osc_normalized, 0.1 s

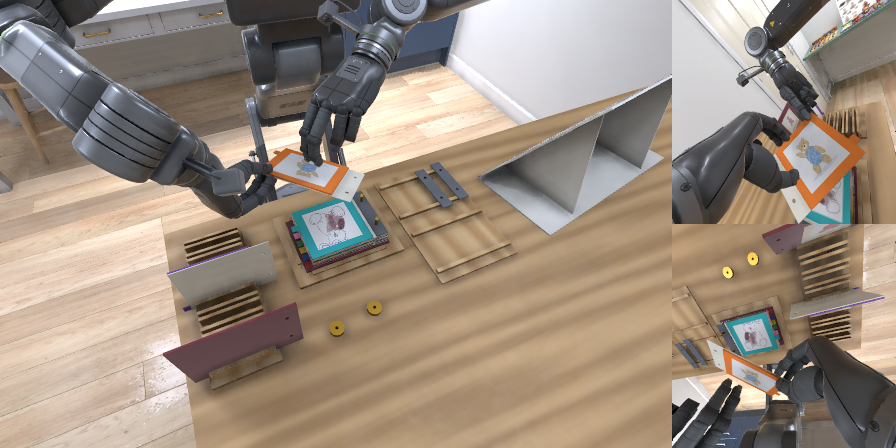R 465 -151 180, -62 71 -34, 22 -26 -94, 0, tips 13 40 124, 23 54 125, 4 54 125, -10 43 56, -22 42 50. L 458 -56 199, 20 -26 -94, -61 73 -33, 45, tips 15 -17 125, 24 -77 125, 6 -77 126, -10 -40 66, -21 -39 59. Base. Camera 870 -165 556, -59 18 -79, 30 96 0

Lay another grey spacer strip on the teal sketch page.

[0.000, 0.000, 0.000, 0.000, 0.000, 0.000, 0.99, 0.000, 0.000, 0.000, 0.000, 0.000, 0.000, 0.000, 0.000, 0.000, 0.000, 0.000, 0.000, 0.000, 0.000, 0.000, 0.001, -0.006, 0.003, -0.001, 0.000, 0.005, 0.07, 0.000, 0.000, 0.000, 0.000, 0.000, 0.000, 0.000, 0.000, 0.000, 0.000, 0.000, 0.000, 0.000, 0.000, 0.000, 0.000, 0.000, 0.000]
